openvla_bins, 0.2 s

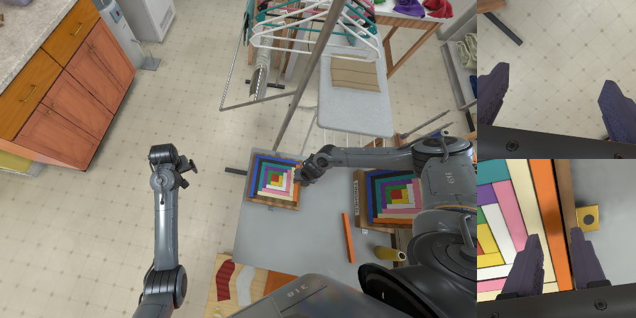R 307 112 933, 0 36 93, 98 17 -7, 30. L -229 65 763, 0 36 93, -91 38 -15, 94. Base. Camera 1863, 0 -36 -93

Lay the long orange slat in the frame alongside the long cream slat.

139 138 117 129 128 127 83 128 128 128 128 128 128 255 128 128 128
